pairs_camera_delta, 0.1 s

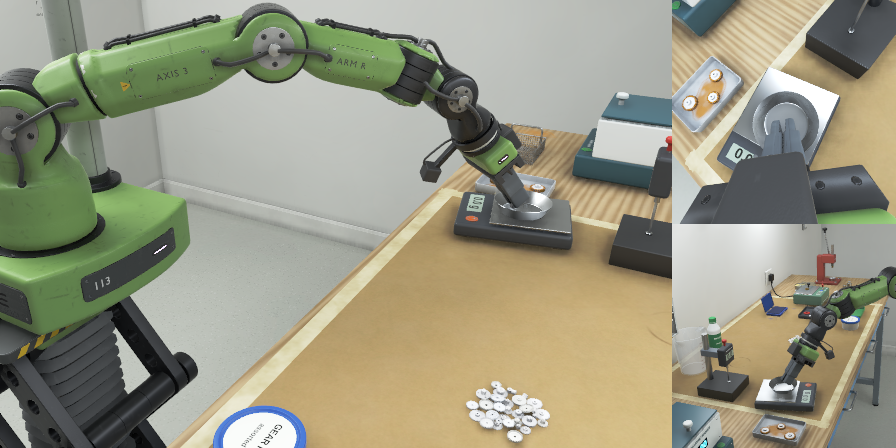R 285 -46 1020, 57 62 53, 33 42 -84, 6. Camera 475, 0 -90 -44

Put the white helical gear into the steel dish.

position x=+3 y=+4 z=+3 rotation rx=+0.0 ry=+0.1 rz=-0.1 grip=-3
